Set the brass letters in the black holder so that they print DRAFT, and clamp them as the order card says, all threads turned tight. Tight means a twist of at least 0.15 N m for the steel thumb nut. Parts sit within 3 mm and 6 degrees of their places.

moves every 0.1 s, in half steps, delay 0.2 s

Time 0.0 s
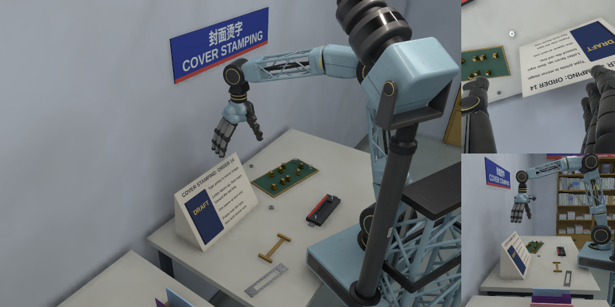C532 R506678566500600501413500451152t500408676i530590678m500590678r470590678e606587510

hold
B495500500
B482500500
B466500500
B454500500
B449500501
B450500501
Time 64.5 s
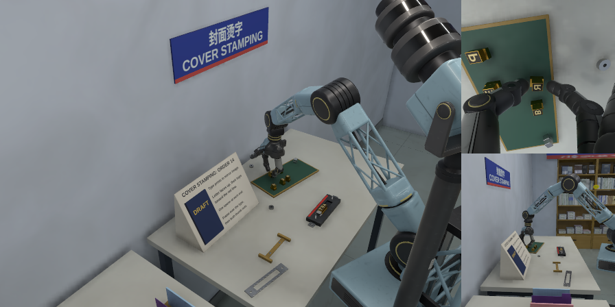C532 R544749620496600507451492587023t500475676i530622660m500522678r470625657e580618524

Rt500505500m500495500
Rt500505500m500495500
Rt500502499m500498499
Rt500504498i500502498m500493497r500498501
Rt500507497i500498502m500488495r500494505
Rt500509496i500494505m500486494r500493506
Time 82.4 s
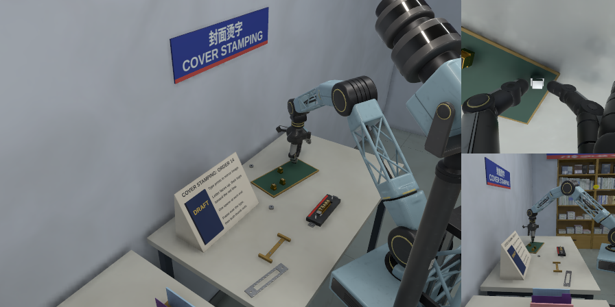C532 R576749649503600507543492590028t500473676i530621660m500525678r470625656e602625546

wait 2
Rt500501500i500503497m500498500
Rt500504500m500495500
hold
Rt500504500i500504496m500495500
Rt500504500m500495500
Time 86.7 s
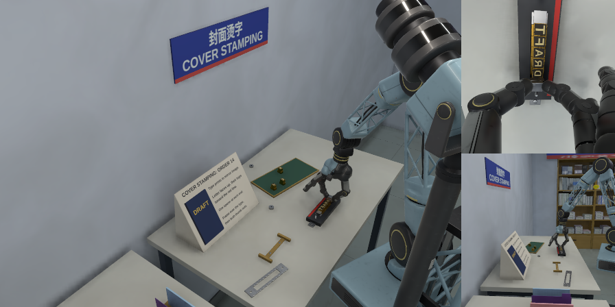C532 R602747570489599498421493561013t500480676i530600674m500516678r470595676e635590501

R497508497504500495500
R499506497510500491500
R499502497512500492500
R499502497
hold
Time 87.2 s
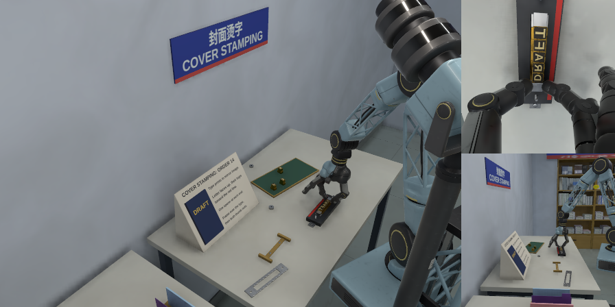C532 R601749569493600503421493561013t500480676i530600674m500516678r470595676e633590500

hold
hold
Rt500505499m500493498
Rt500501500m500499500
Rt500499500m500501500
hold
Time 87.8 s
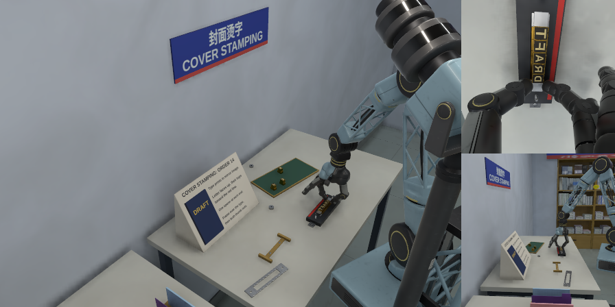C532 R601749569494600504421493561014t500479676i530600674m500517678r470595676e633589499

Rt500499499m500500499
Rt500498500m500501500
Rt500495500m500504500
Rt500494500i500512493m500507500r500514493
Ri500514491m500506500r500520489
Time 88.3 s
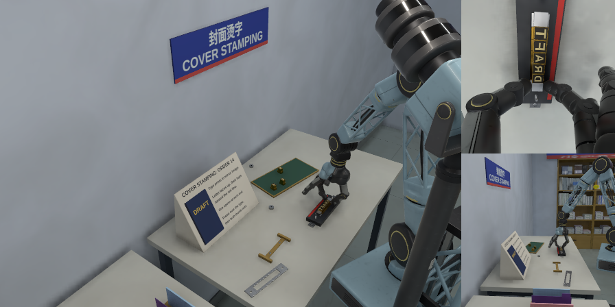C532 R601749569494600504421493561019t500477676i530600674m500519678r470595676e633589499

Ri500512492r500522486
R500494500t500499500i500506496m500501500r500515489
R500484500i500513489r500511492
R500470500t500501500i500511491
R500460500i500508493r500503497
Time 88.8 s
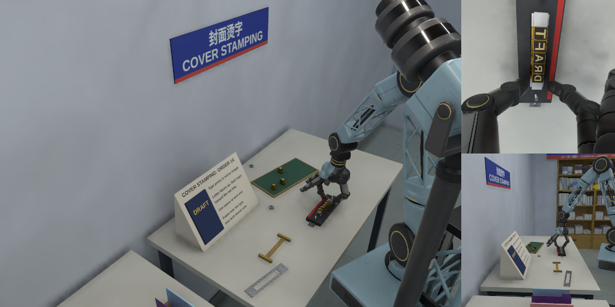C532 R601747569494600504421493561029t500472676i530616665m500525678r470621660e633589498

R500460500i500504496r500501499
R500468500i500502498r500503497
R501480498
R500490500
hold
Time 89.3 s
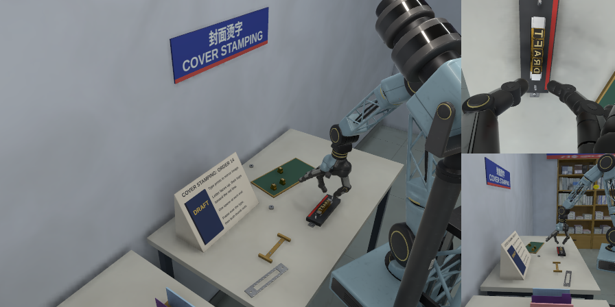C532 R601739569494600505421493561028t500473676i530624657m500524678r470622659e635587490

hold
hold
Rt500498502m500503501
Rt500483506m500517505
Rt500460506m500540505
Rt500445501m500553501
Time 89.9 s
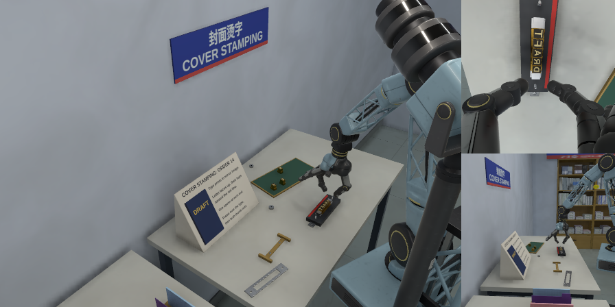C532 R601738569494600504421493561037t500469678i530625657m500529680r470622659e635587490

Rt500451496m500549495
hold
Rt500483495m500513496
hold
hold
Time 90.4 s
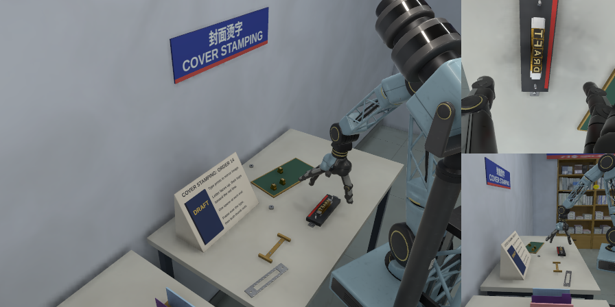C532 R601738569494600504421493561152t500411678i530625657m500589679r470622659e635587490

R493482490500502500500t500502499m500497500r500503497
R484468477t500507499m500494499
R468468455501502498500t500509499m500491499
R453480438499504497500t500509499m500491500r500503497
R445490427498504499500t500509499m500490500
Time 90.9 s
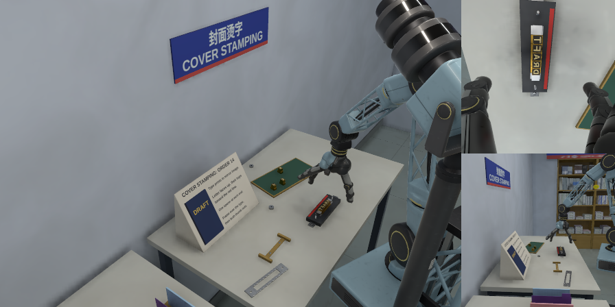C532 R597733564495600505422493562145t500414677i530625657m500583678r470622660e635585483

R444494425500504500500t500508500m500490500
R446498424498504499500t500507500m500489500
R445500423498504499500t500507500m500489500
R444502425497504501500t500507500m500489500
R444500425497504501500t500507500m500489500
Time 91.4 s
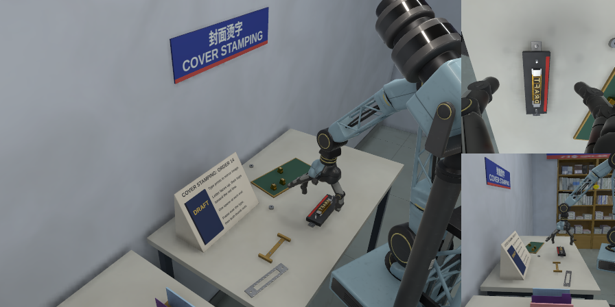C532 R582732544496600505424494565118t500426676i530625657m500567678r470621660e635584472

R444500425497504501500t500507499m500489500
R445500423498504499500t500508499m500488500
R445500423t500508499m500488498
R444500425497504501500t500509500m500488493
R444500425497504501500t500509500m500489488
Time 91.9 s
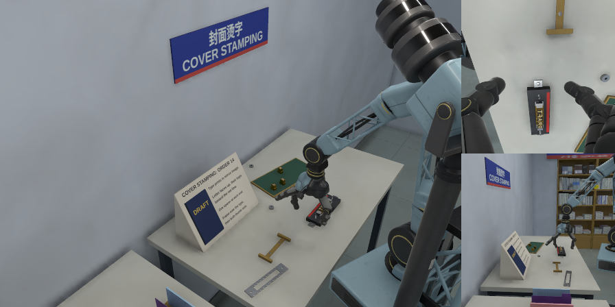C532 R567732524497600504427495568090t500437676i530625657m500550678r470621660e634584467

R444500425497504501500t500510500m500490485
R444500425497504501500t500510500m500490489
R444500425498504499500t500510497m500490494
R444500425t500510491m500496498
R444500425497504501500t500511486m500497499
